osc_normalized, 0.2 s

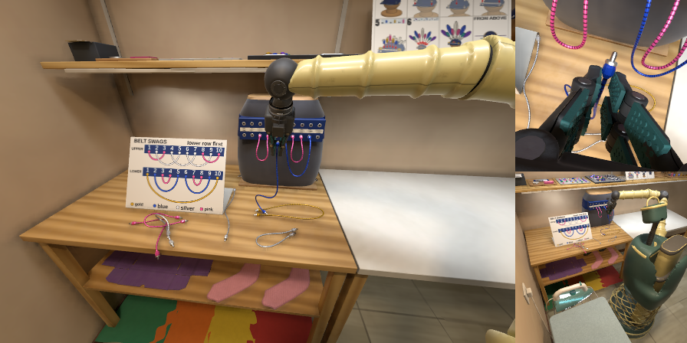R 693 -170 1079, 44 -10 -89, -30 -95 -4, 12. Head -9 28. Camera 140 -15 1290, 87 -14 -47, -16 -99 0

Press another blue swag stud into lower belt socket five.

[0.272, -0.071, -0.043, -0.036, 0.000, 0.054, 1.00, 0.000, 0.000]
